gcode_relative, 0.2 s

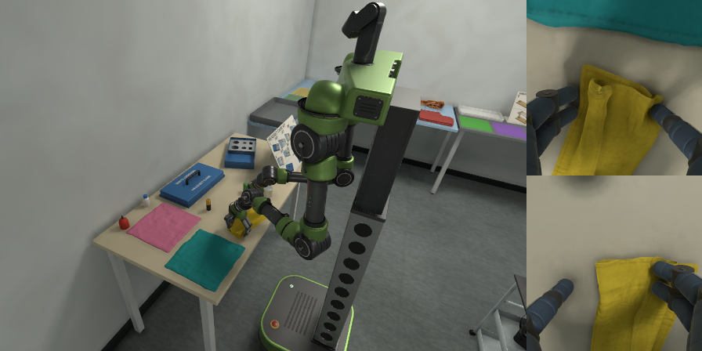R 408 -93 21, -1 0 -100, -100 3 1, 82, tips 0 -52 146, 12 47 147, -12 46 147. L 411 90 17, 0 0 -100, 100 0 0, 75, tips 0 47 145, 12 -45 147, -12 -46 146. Base. Camera -72 979 1014, 32 -77 -56, -91 -42 6

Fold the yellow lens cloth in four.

T1 G91 G1 X-2.6 Y0.1 Z0.2 A0.0 B0.0 C0.0 S81.8
T1 M100 (middle) 0.0 1.7 0.0
T2 G91 G1 X-2.7 Y-0.2 Z-0.1 A0.0 B0.0 C0.0 S71.2
